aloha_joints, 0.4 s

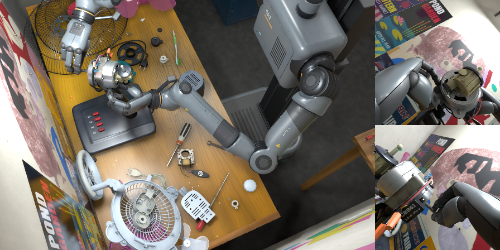R joints 82 49 -53 71 107 -43 -27, 766 -61 400, 36 37 -86, 46 73 50, 2, tips 16 37 123, 24 56 125, 6 55 124, -14 43 56. L joints 40 33 -38 106 133 49 -9, 695 22 370, 70 -65 30, -61 -76 -22, 0, tips 18 -35 107, 24 -53 110, 6 -43 75, -13 -40 66. Torso joints 593. Base. Camera 675 587 1384, -16 -35 -93, -94 33 4
[0.702, 0.572, -0.666, 1.851, 2.315, 0.864, -0.158, 0.00, 0.018, -0.035, 0.107, 0.024, -0.053, 0.110, 0.006, -0.043, 0.075, -0.013, -0.040, 0.066, 1.424, 0.864, -0.925, 1.241, 1.862, -0.748, -0.469, 0.02, 0.016, 0.037, 0.123, 0.024, 0.056, 0.125, 0.006, 0.055, 0.124, -0.014, 0.043, 0.056, 0.593, 0.000, 0.000, 0.000]

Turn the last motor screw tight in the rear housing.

[0.720, 0.602, -0.686, 1.843, 2.298, 0.835, -0.197, 0.00, 0.020, -0.047, 0.102, 0.024, -0.041, 0.101, 0.006, -0.043, 0.072, -0.013, -0.040, 0.063, 1.424, 0.861, -0.924, 1.237, 1.864, -0.749, -0.472, 0.00, 0.020, 0.054, 0.117, 0.023, 0.045, 0.120, 0.006, 0.050, 0.122, -0.013, 0.043, 0.056, 0.593, 0.000, 0.000, 0.000]
